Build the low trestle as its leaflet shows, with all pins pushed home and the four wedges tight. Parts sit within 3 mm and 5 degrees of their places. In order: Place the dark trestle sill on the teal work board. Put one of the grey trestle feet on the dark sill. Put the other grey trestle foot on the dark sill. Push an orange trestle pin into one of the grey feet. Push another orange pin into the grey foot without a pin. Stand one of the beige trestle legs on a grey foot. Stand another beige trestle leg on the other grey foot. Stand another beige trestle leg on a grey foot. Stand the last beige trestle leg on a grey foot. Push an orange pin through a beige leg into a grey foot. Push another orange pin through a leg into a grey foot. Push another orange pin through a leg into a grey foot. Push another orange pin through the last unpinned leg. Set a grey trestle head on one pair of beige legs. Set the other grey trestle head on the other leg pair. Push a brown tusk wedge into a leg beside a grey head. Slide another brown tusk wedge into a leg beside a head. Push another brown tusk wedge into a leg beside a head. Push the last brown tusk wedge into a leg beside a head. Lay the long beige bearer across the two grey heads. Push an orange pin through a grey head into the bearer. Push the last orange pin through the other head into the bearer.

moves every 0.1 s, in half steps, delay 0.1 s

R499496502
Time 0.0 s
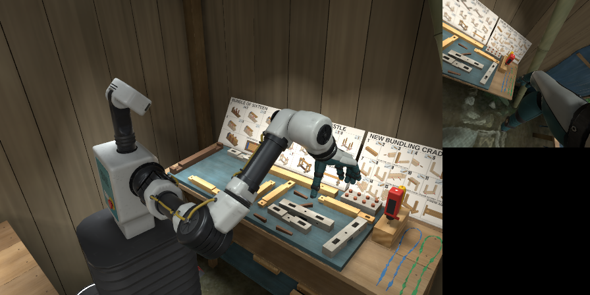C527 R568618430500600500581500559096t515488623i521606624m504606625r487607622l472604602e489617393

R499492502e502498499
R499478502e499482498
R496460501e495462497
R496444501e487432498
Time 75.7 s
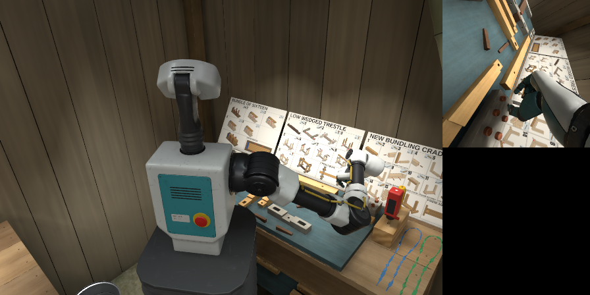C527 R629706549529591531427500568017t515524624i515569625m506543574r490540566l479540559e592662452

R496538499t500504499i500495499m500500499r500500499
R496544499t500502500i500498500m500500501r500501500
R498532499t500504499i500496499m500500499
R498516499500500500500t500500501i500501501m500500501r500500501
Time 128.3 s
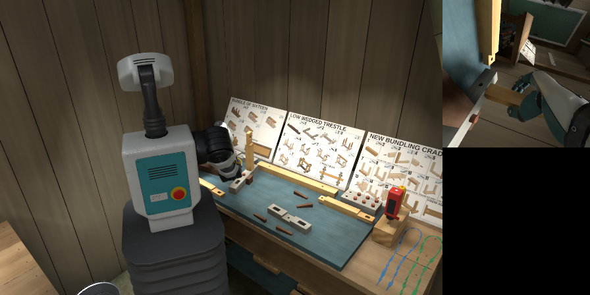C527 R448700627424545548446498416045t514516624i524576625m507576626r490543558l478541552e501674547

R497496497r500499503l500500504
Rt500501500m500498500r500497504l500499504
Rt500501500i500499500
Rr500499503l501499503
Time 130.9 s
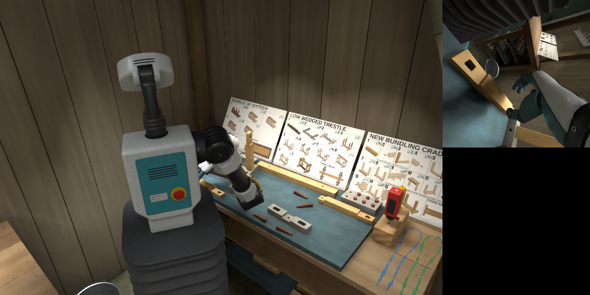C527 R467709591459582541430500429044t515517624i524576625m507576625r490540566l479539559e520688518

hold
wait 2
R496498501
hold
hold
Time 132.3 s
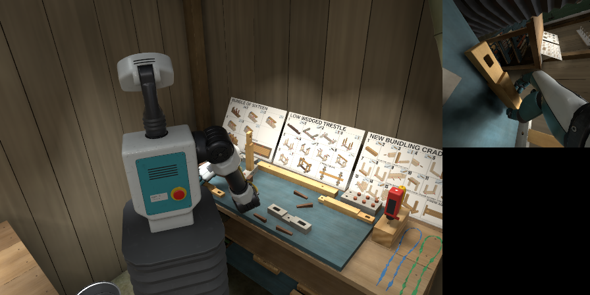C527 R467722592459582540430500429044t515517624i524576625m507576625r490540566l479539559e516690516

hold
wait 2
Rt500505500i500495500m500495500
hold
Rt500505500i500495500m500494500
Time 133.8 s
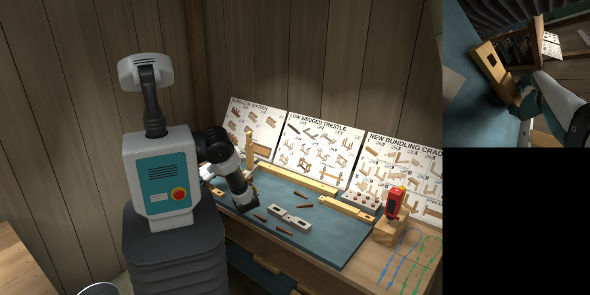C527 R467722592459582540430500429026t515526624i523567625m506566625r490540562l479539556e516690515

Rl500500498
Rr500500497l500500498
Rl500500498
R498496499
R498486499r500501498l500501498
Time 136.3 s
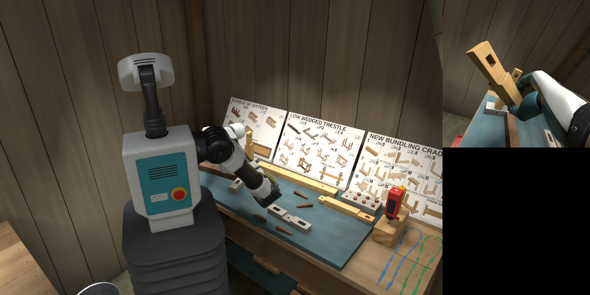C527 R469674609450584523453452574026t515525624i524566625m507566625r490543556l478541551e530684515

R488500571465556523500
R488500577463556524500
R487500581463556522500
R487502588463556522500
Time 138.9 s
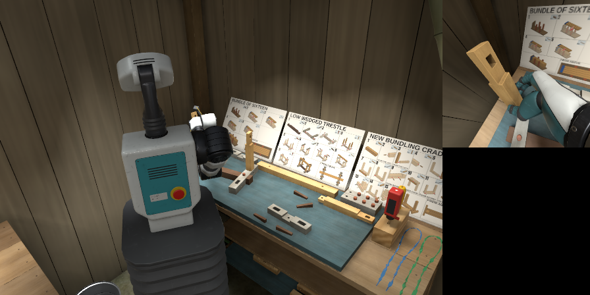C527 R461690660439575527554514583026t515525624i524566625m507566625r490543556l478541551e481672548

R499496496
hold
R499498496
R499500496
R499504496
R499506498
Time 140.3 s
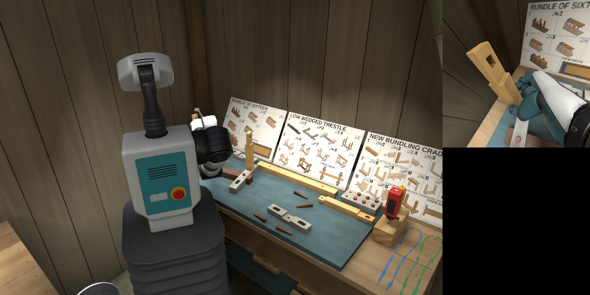C527 R461693661439575526553514583026t515526624i524566625m507567626r490543556l478541551e481672549

R505500488512500505500
R508500485512500507500
R506500486512500507500
R506502486512500505500
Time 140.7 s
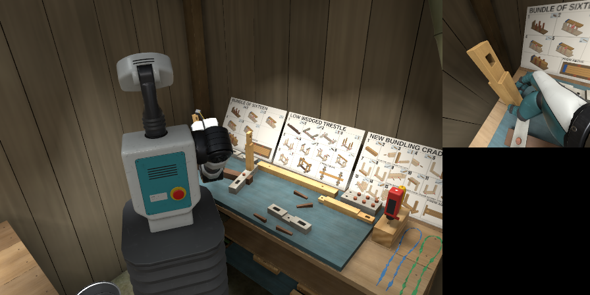C527 R462693660437571531553511584026t515526624i524567625m507566626r490543556l478541551e483676545

R504504484512500505500
R504500484512500505500
R504500486512498505500
R504500486510498505500
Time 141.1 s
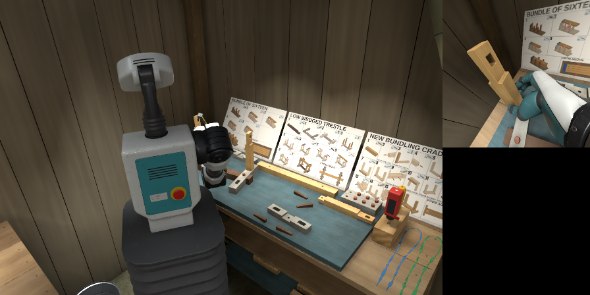C527 R463694658434566536553506585026t515526624i524566625m507566626r490543556l478541551e485680540

R504502486510500505500
R504504484510500505500
R502504487510500505500
R504504486510500505500
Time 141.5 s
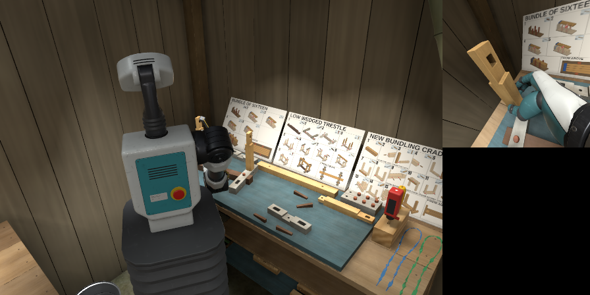C527 R464695656432561540552502585026t515526624i524566625m507567626r490543556l478541551e487684536

R502502487509500503500
R501506491
R499508496
R499510498
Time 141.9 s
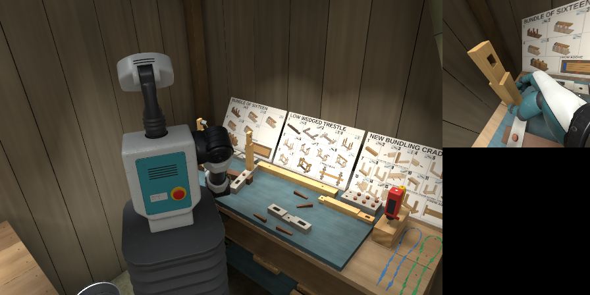C527 R465696654431558543552499585026t515526624i525566625m507567626r490543556l478541551e488685533

R499510498
R499510498
R497510497
R497510497
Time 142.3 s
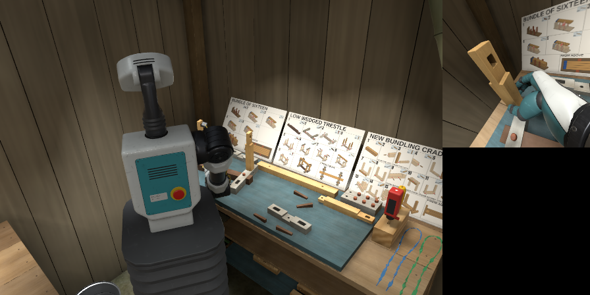C527 R465699654431558543552499585026t515526624i525566625m507567626r490543556l478541551e489686533

hold
R499500498
hold
hold
hold
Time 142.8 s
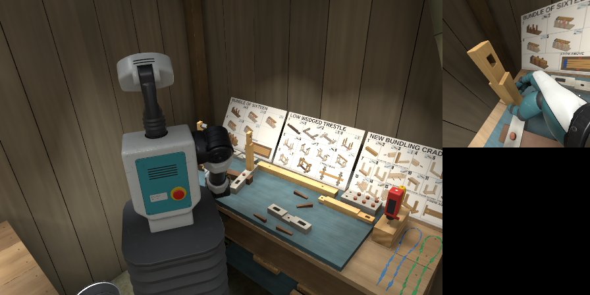C527 R465700654431558543552499585026t515525624i525567625m507567626r490543556l478541551e488686532

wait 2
Rt502525492i498487496m499487495
Rt500506499i499497499m500497499
Rt500499500i500502500m500501500
Rt500497500i500504500m500504500
Rt500494500i500506500m500506500r500500501l500500501
Rt500491500i500509500m500509500r500498504
Rt500494500i499506500m499506499r500499503l501498505
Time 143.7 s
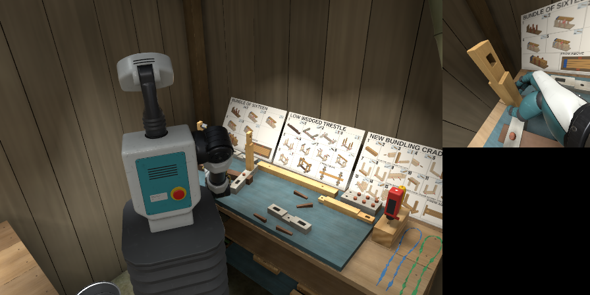C527 R465700654431558543552500585037t515520624i524572625m507572626r490543557l478541552e489686532

Rt500498500i499502500r500498506l500499503
Rr500500504l501498504
Rt500501500r500500504l501498503
Rr500500502l501499503
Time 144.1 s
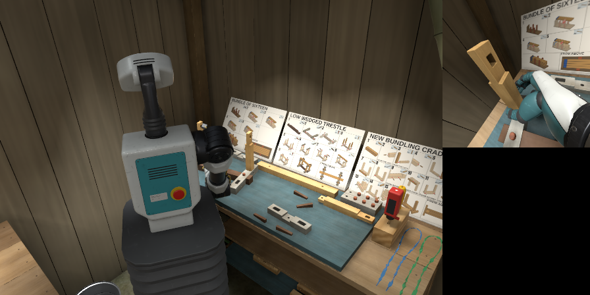C527 R465700654431558543552499585045t515516624i524576626m506577625r490541563l479539556e489686532

Rm500499500r500500502
Rr500500502
Rl500500501
Rr500499501
hold
R503494495
R506490492
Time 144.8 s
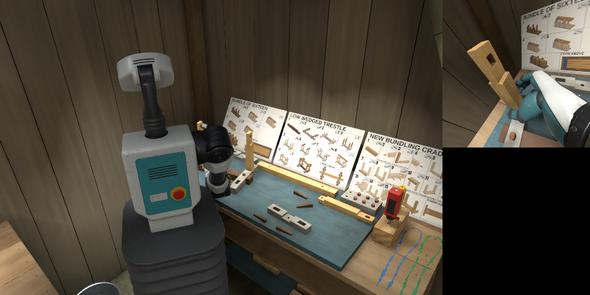C527 R465700654431558543552499585044t515517624i524576626m506576625r490540566l479539559e489686532

R518480484
R532466476
R547442483499498496500
R555416502498494492500
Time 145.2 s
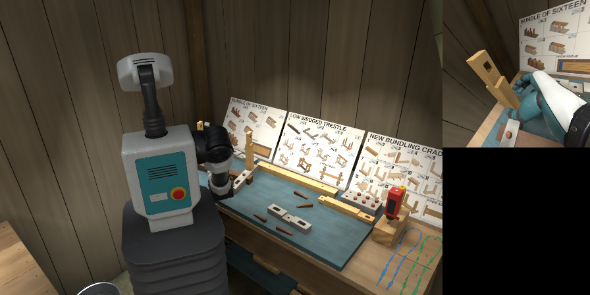C527 R471695651431559543552499585044t515517624i524576626m506576625r490540566l479539559e494687531

R553400536493488483500
R547400565489482472500
R545426572487476464500
R550460554486474460500
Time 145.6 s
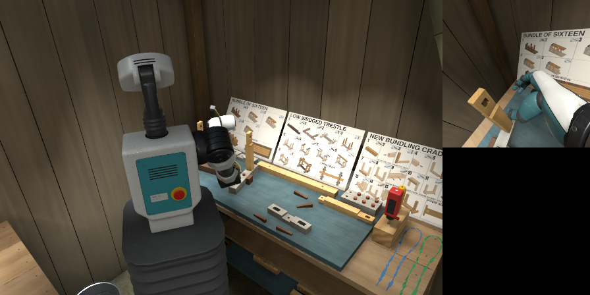C527 R481678661437571531542497591044t515517624i524576626m506576625r490540566l479539559e500674548

R547484525487478464500
R541488504491482471500
R525494492495490483500
hold
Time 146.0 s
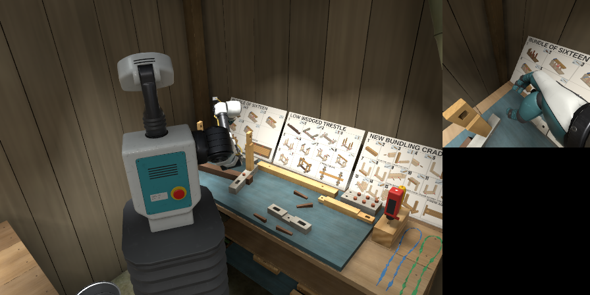C527 R490677664450584519529496596044t515517624i524576626m506576625r490540566l479539559e502664555

R499496496
hold
hold
hold
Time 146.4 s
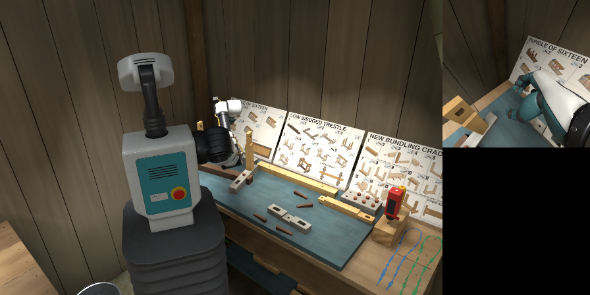C527 R490677664450585518529496596044t515517624i524576626m506576625r490540566l479539559e502664555

hold
B497498494
B489493480
B479488463
B471484449
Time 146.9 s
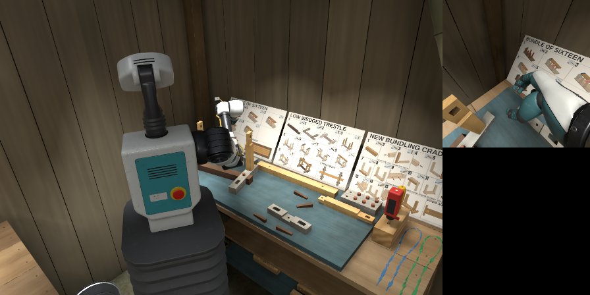C527 R499677661451585520533497594044t515517624i524576626m506576625r490540566l479539559e511665548

B465481439
B463480435
B465481437
B469483443
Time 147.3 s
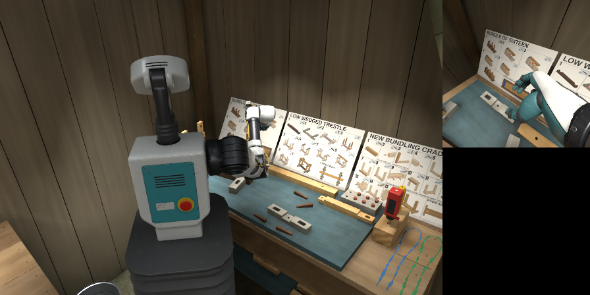C527 R545676634455584529550496587044t515517624i524576626m506576625r490540566l479539559e535665522

B476487456
B485492473
B494496488
B495494488
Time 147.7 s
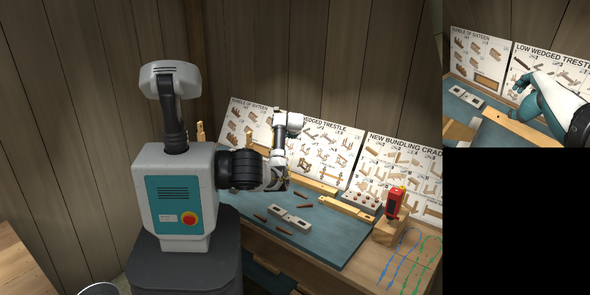C527 R569676614459584534559496581044t515517624i523576626m506576625r490540566l479539559e544664509

B490488476
B484481461
B478476449
B474473441
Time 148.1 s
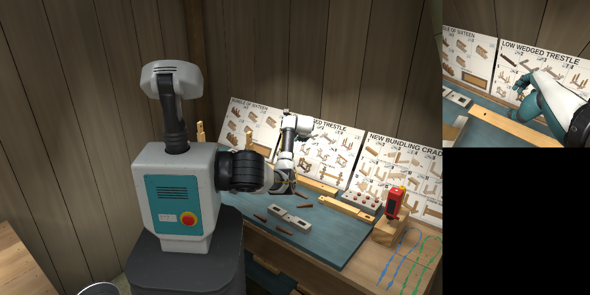C527 R587677602462585537566497575044t515517624i524576626m506576625r490540566l479539559e557665493

B473472439
B475473441
B478476448
B483481459
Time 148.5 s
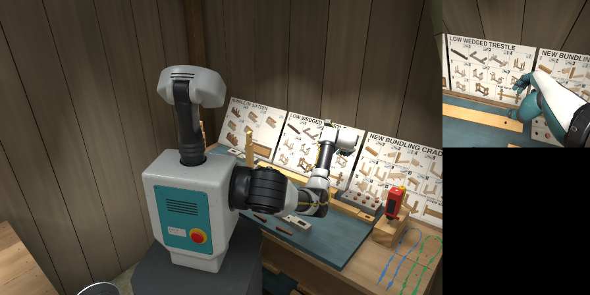C527 R624676563469584544578496562044t515517624i523576626m506576625r490540566l479539559e573664465

B489487473
B496495488
hold
hold
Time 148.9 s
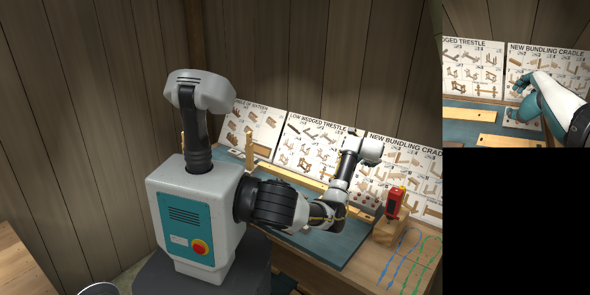C527 R635676549472584546582496557044t515517624i523576626m506576625r490540566l479539559e576664457

hold
hold
hold
hold
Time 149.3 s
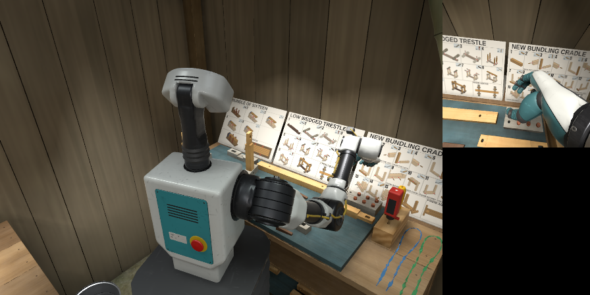C527 R634677550472585545582496557044t515517624i523576626m506576625r490540566l479539559e577664457

hold
hold
hold
hold
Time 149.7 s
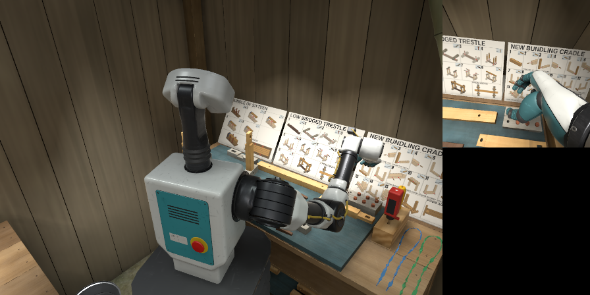C527 R634677550472585545582496557044t515517624i524576626m506576625r490540566l479539559e576664457

R502496480492494494500
R507500460484486488500
R500522437476480482500
R488550426474478483500
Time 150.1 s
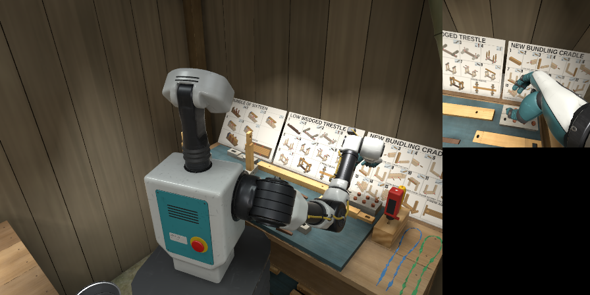C527 R636677545474589538579496562044t515517624i524576626m506576625r490540566l479539559e578665454

R478580427476482484500
R475596439482486489500
R477600451487490491500
R480592462490492495500
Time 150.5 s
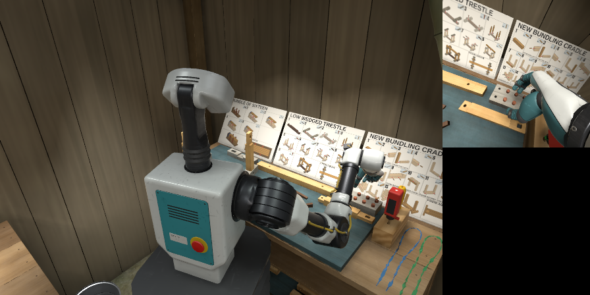C527 R632694531480596522571499571044t515517624i524576626m506576625r490540566l479539559e575675443

R487574477
R492558488
R496530495
hold
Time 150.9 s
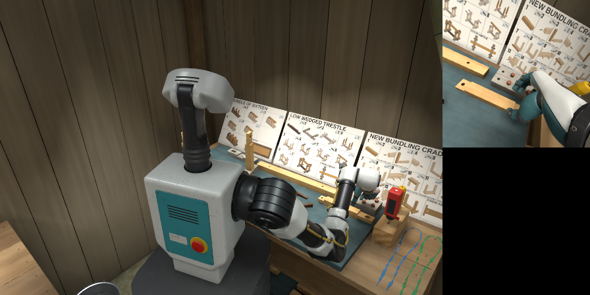C527 R631709527481596518569500573044t515517624i524576626m506576625r490540566l479539559e573679439

hold
hold
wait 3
R495524497
R490548495499500498500
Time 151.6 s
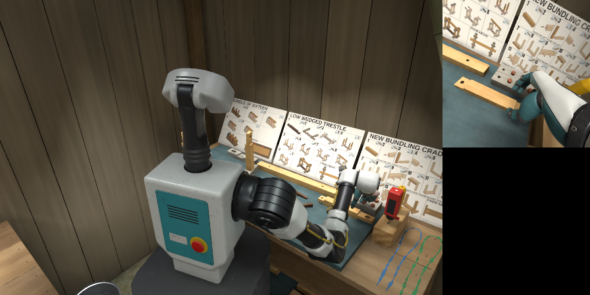C527 R631709527481596518569500573044t515517624i524576626m506576625r490540566l479539559e573679439

R490558495
R495544497
R498530499
R498522499
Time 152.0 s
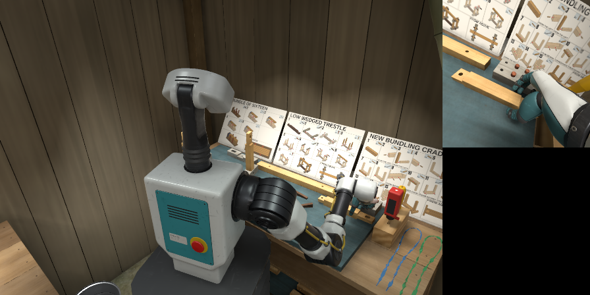C527 R630719526482597518569499573043t515517624i523576626m506573624r490540566l479539559e570681438

R498512501498500501500m500505501
hold
Rm500507502
Rm500508502
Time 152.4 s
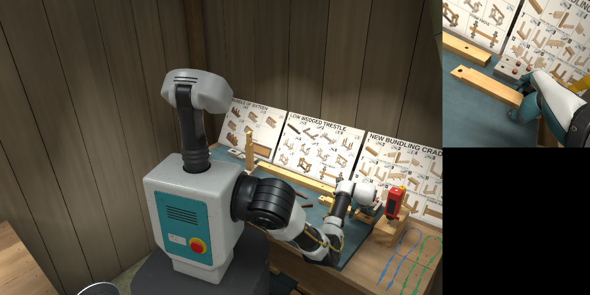C527 R629721526483597518569499572042t515517624i523576626m506573625r490540566l479539559e570681438

Rm500509502
hold
R501502502m500509501
R501500502
Rm499510501
R501500504m499510500
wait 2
Rm499511501
hold
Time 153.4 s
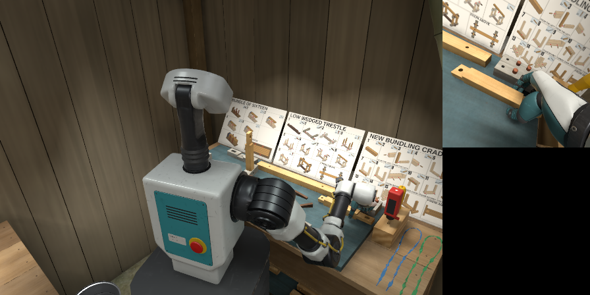C527 R629721525482597518569499573043t515517624i524576626m506574625r490540566l479539559e570682438

hold
Rt500505500i500495500m500499501
Rm500497501
Rt500505500i500495500m500496500
Rt500504500i500494500m500495500
Rt500504500i500495500m500496500
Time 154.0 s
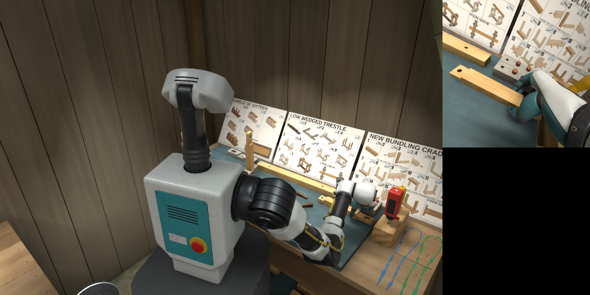C527 R630721526482597518569499572031t515523624i524570626m506568625r490540566l479539559e570681438

Rt500504500i500494500m500501501
Rt500506499i500496499m500498499
Rt501521494i499490497m500491496r500500498l500501498
Rt503533487i498484494m499484493r500500497l501500497
Rt504536485i497481493m499483493r500500497l501501497
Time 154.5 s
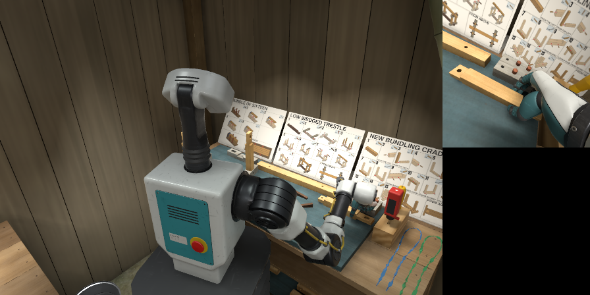C527 R630722526482597517569500572026t515525624i524567625m506567625r490540564l479539557e570681439

Rt504536485i497480493m499482492r500500497l501501497
Rr500500497
Rr500500497l500500498
Rr500500497l500500498
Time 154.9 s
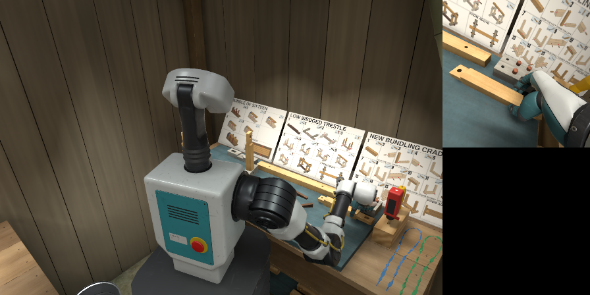C527 R630722526481597517569500573026t515526624i523567625m506566624r490540561l479540554e570681439

hold
R498494499r500501497l500501498
R498486499
R498474499
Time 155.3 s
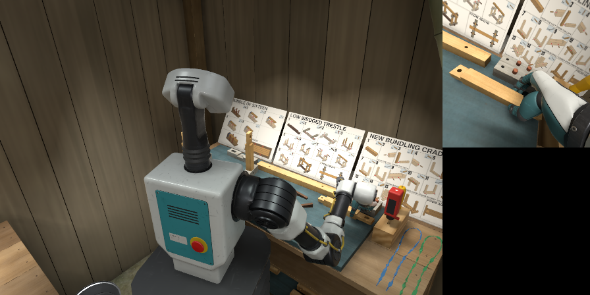C527 R630721526482597517569500573026t515526624i523567625m506566624r490541557l479541552e570681439

R496442499499498496500m499482493r499501499l500501499
R491410499497496490500
R482394495491490469500
R472398490485482450500r500502499
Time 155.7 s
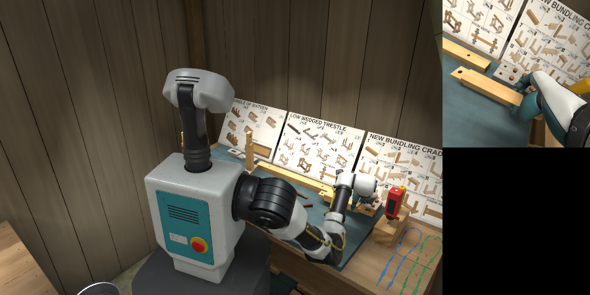C527 R629707526490598514567496575026t515526624i523567625m506566625r490542556l478542551e570681439

R465398481481480437500
R463394469478484434500
R464384450476492434500
R464380429474500437500
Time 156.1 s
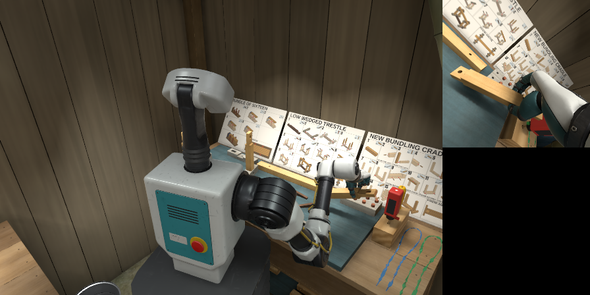C527 R624686519532595502553481583026t515526624i523567625m506566625r490543556l478542551e559686442

R468394416475508447500
R471412413478514456500
R479440423481516470500
R485460438484516482500
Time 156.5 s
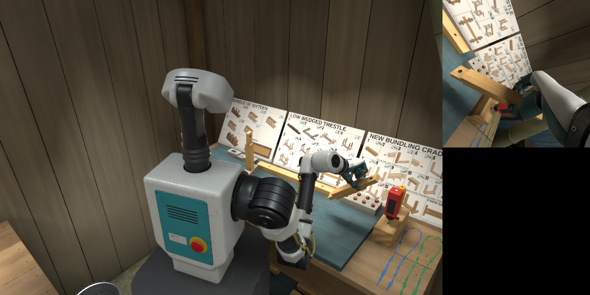C527 R620669503558580486552476582026t515526624i523567625m506566625r490543556l478542551e549689443

R491480463
R495492485495504497500
hold
hold
